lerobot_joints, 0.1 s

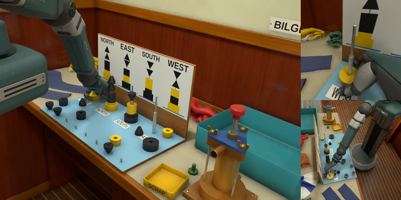R joints -17 96 49 -15 49, 756 246 849, 21 54 -82, 94 -35 0, 43, tips 15 7 124, 15 86 126, 6 43 67. Torso joints 868. Camera -267 -483 1400, 83 37 -41, 43 -90 6
{"j1.pos": -16.7, "j2.pos": 95.7, "j3.pos": 49.4, "j4.pos": -14.7, "j5.pos": 49.4, "grip.pos": 44, "thumb_x.pos": 15.2, "thumb_y.pos": 7.1, "thumb_z.pos": 124.2, "index_x.pos": 15.0, "index_y.pos": 86.3, "index_z.pos": 125.6, "middle_x.pos": 6.3, "middle_y.pos": 43.2, "middle_z.pos": 66.9, "t1.pos": 867.7}

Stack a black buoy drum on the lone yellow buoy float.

{"j1.pos": -16.6, "j2.pos": 95.1, "j3.pos": 50.3, "j4.pos": -15.0, "j5.pos": 49.4, "grip.pos": 44, "thumb_x.pos": 15.5, "thumb_y.pos": 7.1, "thumb_z.pos": 124.2, "index_x.pos": 15.3, "index_y.pos": 86.9, "index_z.pos": 125.6, "middle_x.pos": 6.3, "middle_y.pos": 43.2, "middle_z.pos": 72.9, "t1.pos": 867.7}
